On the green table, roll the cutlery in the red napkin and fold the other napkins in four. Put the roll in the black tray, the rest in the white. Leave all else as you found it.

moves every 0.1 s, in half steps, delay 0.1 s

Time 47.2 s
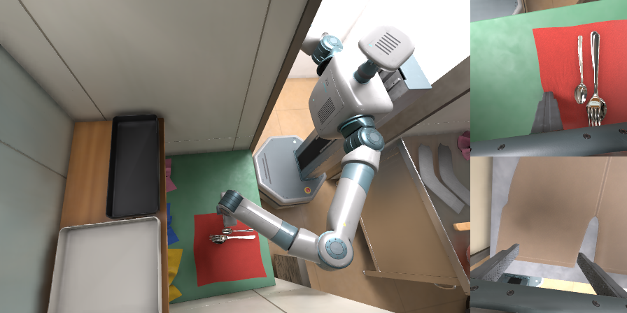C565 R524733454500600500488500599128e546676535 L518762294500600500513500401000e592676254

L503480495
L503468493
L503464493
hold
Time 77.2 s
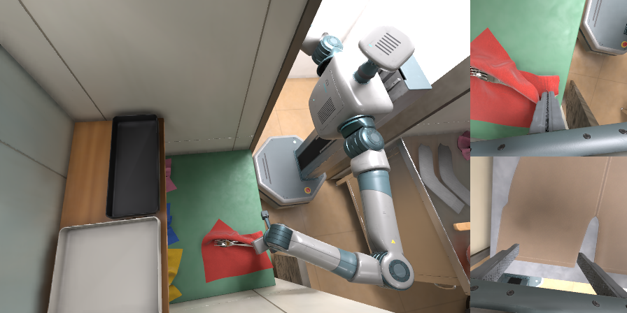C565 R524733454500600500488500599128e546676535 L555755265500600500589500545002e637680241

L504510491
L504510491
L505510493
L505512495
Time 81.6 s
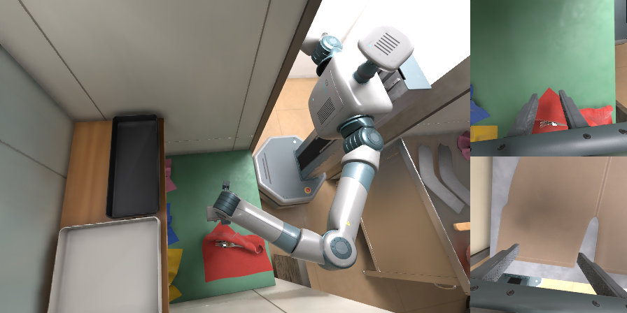C565 R524733454500600500488500599128e546676535 L513747289501600500599499513046e592672255

L502498500
hold
L502502498
L506520489
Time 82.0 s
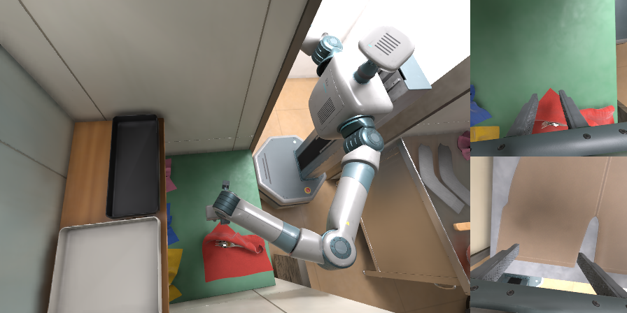C565 R524733454500600500488500599128e546676535 L513747289500600500599500512046e591672255

L510540478500500500497e504510497
L512556471e507518494
L512556469
L508546480
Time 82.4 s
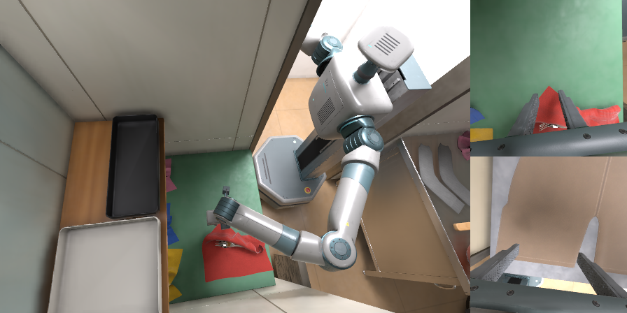C565 R524733454500600500488500599128e546676535 L514754285500600500599500512043e592674254

L504532491
L502522498
L502518502
hold
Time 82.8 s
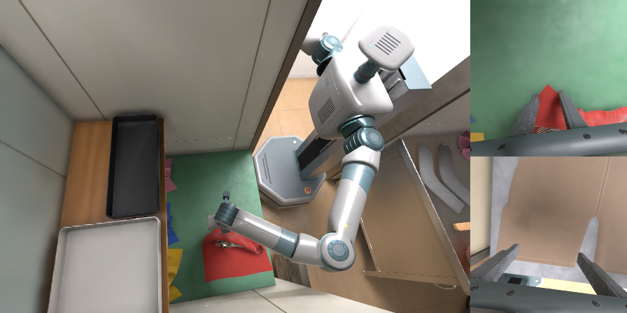C565 R524733454500600500488500599128e546676535 L515761282500600500599500512043e593677254

hold
hold
L502498500
L502500500
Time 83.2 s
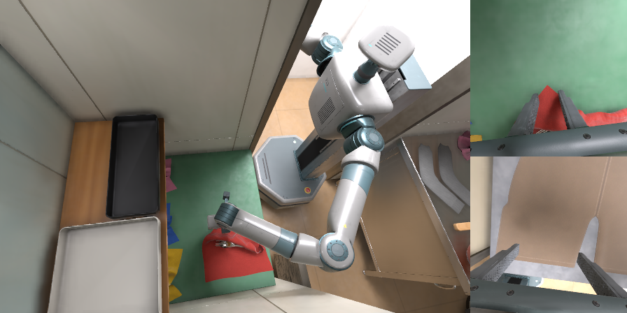C565 R524733454500600500488500599128e546676535 L515762283500600500599500512043e593678254

L502504500
L500504502
L502506502500500500494
hold
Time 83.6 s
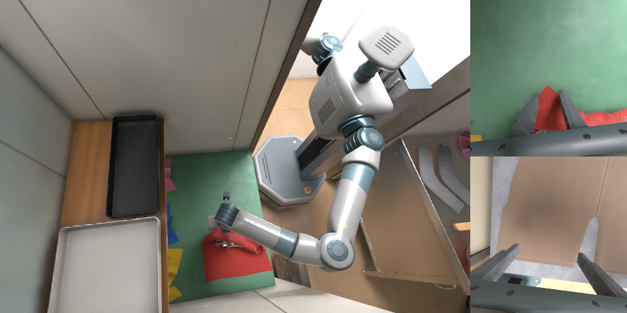C565 R524733454500600500488500599128e546676535 L515762283500600500599500512041e593678254

hold
hold
L502504500500500500493
hold
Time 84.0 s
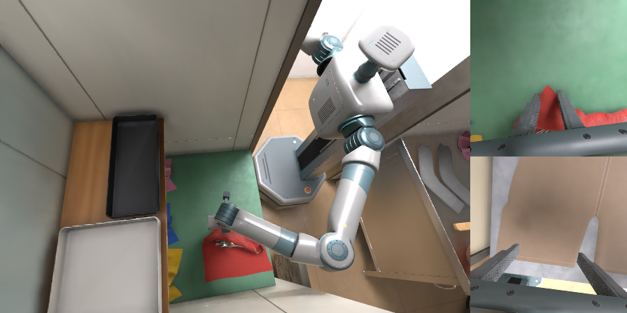C565 R524733454500600500488500599128e546676535 L515762283500600500599500512031e593678254

L502504500500500500494
hold
L502504502500500500493
hold
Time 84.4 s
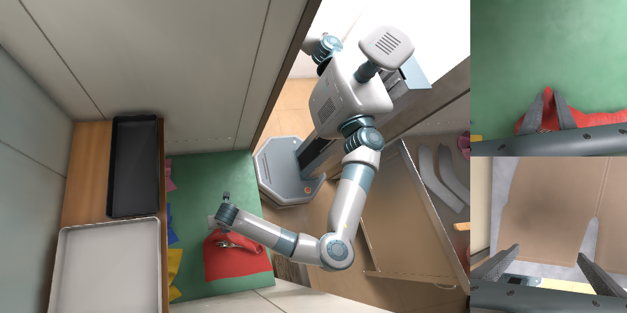C565 R524733454500600500488500599128e546676535 L514762283500600500599500512018e593678254

L502504502500500500494
hold
L504506501500500500496
hold
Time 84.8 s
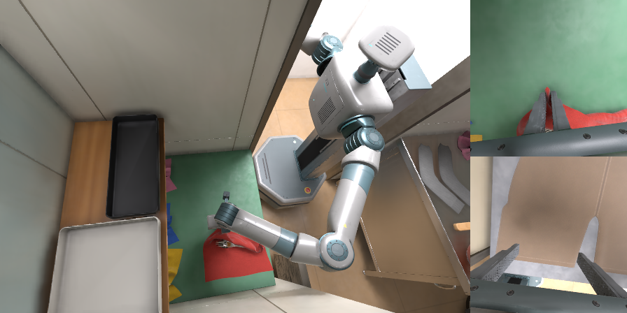C565 R524733454500600500488500599128e546676535 L514762283500600500599500512006e593678254

L504504499502500500497
hold
hold
hold
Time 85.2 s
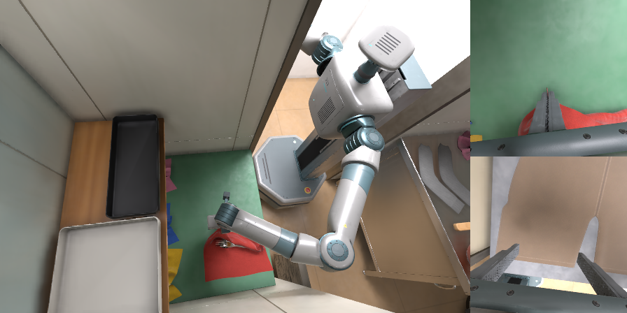C565 R524733454500600500488500599128e546676535 L514762283500600500599500512002e593678254

L496494501500500498497
L488482502
L480474504
L478470505500502500504
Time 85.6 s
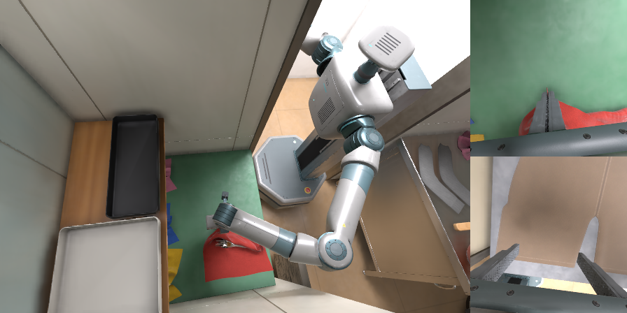C565 R524733454500600500488500599128e546676535 L513761283501600500599499512002e592678254

L478474501498508502500
L475478497498514500500
L472482492500518500500
L469484490500520500500
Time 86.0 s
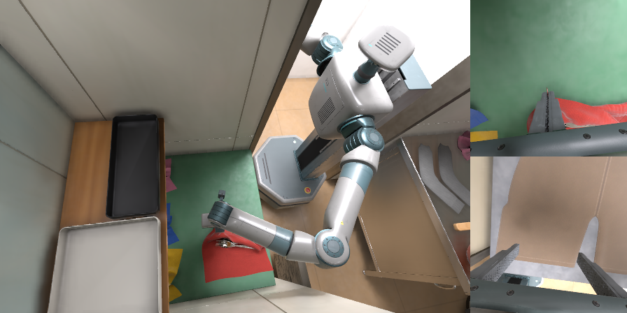C565 R524733454500600500488500599128e546676535 L508757282500600500600500507002e589676256

L469484490500520500500
L469486490498520500500
L471486488498520500500
L474486483498520502500
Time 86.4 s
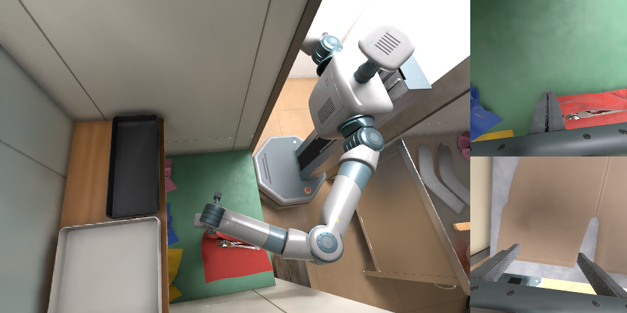C565 R524733454500600500488500599128e546676535 L502754281501600500600499494002e585676259

L479486478500524502500
L484484473500526502500
L489484468500526500500
L493484465498526500500e488490509
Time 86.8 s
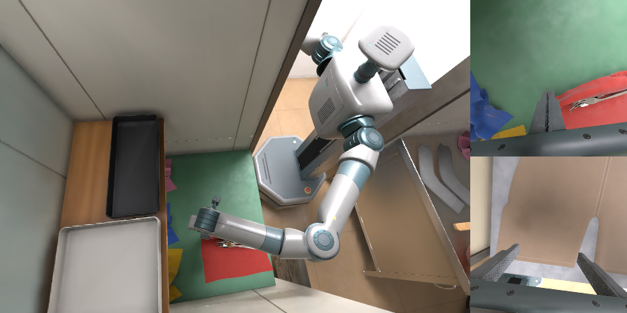C565 R524733454500600500488500599128e546676535 L498752276500600500598500479002e582675261

L493486465498528500500e488490509
L493486467500526500500e491494508
L497488476500518500500e493504504
Le495504503
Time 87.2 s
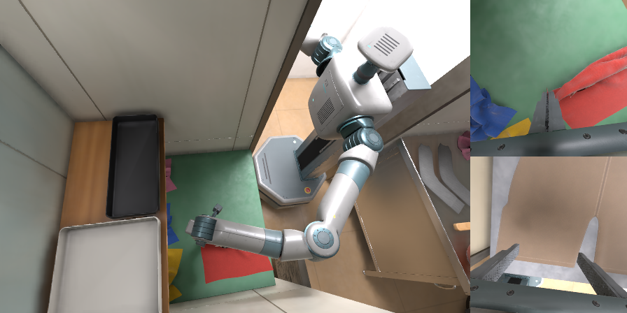C565 R524733454500600500488500599128e546676535 L497750270501600500593499463002e581674261

hold
hold
hold
hold
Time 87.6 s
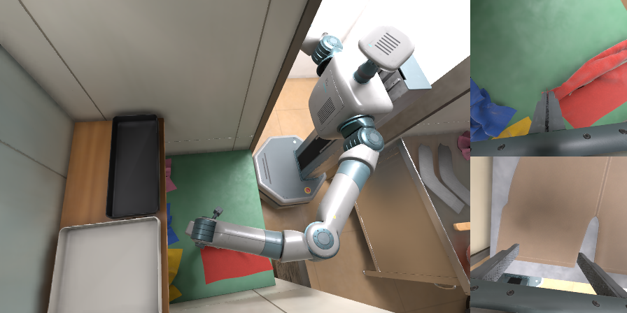C565 R524733454500600500488500599128e546676535 L497750269500600500592499461002e581674261

hold
L504496491500504500500
L506496480500508500500
L508498472500510500500
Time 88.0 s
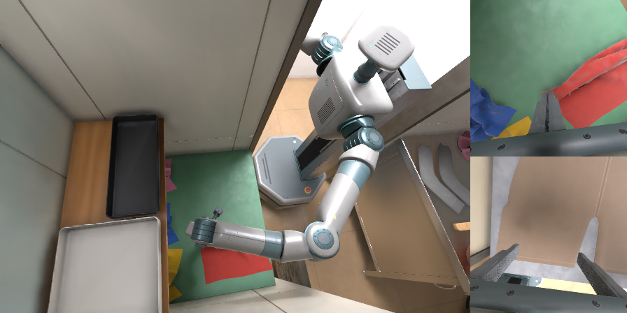C565 R524733454500600500488500599128e546676535 L497749268501600499592499460002e581674261

L508498470500512500500
L508498470500512500500
L508498472500512500500
L510498471500510500500
